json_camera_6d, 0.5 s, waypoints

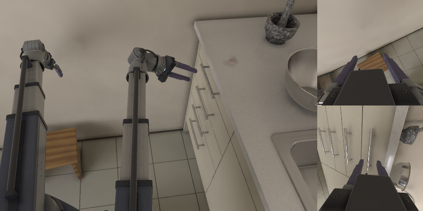R 130 -125 1077, 86 20 46, 49 -60 -64, 40. L -492 -155 1211, -13 24 96, 95 30 5, 80. Camera 1609, 3 -63 -78
{"right": {"position": [0.130, -0.125, 1.077], "rotation": [-0.148, -0.774, 0.615, 0.486, -0.599, -0.636], "gripper": 0.040}, "left": {"position": [-0.492, -0.155, 1.211], "rotation": [0.273, -0.925, 0.265, 0.954, 0.296, 0.052], "gripper": 0.080}}

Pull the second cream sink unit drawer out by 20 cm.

{"right": {"position": [0.126, -0.047, 1.174], "rotation": [-0.148, -0.774, 0.616, 0.471, -0.603, -0.644], "gripper": 0.040}, "left": {"position": [-0.495, -0.075, 1.311], "rotation": [0.273, -0.925, 0.265, 0.954, 0.296, 0.051], "gripper": 0.080}}
